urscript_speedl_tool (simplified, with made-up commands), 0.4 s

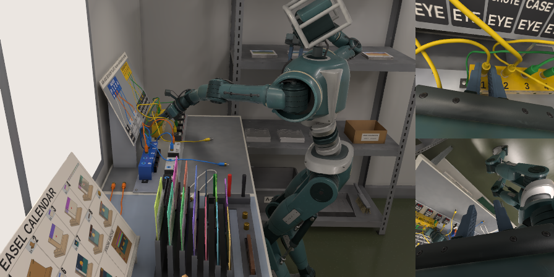R 415 457 1919, -15 96 -24, 89 3 -45, 32. L -227 721 1804, -80 59 11, 15 2 99, 14. Base. Camera 807, 1 41 91, 100 -2 0

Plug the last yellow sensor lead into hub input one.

right: speedl(in_tool([0.000, 0.000, 0.000, 0.00, 0.00, 0.00]), a=5)
right: rq_move(180)
left: speedl(in_tool([-0.011, 0.000, 0.009, 0.00, 0.00, 0.00]), a=5)
left: rq_move(239)
set_base([0.000, 0.000, 0.000])
